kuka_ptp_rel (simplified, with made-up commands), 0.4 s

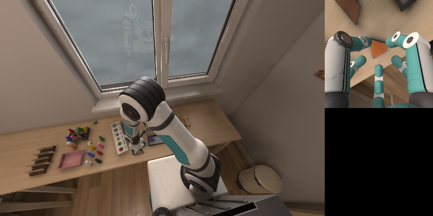R joints -46 37 127 -1 15 -128, 334 286 61, 1 0 -100, -100 8 -1, 51, tips 0 -33 147, 31 -10 146, 20 27 147, -20 27 147, -32 -10 146. Torso joints 746. Base. Camera 16 173 907, 62 -14 -77, -21 -98 0

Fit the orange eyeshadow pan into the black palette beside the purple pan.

PTP_REL {A1 -1.77, A2 1.74, A3 -1.15, A4 -0.12, A5 -0.24, A6 -16.91}
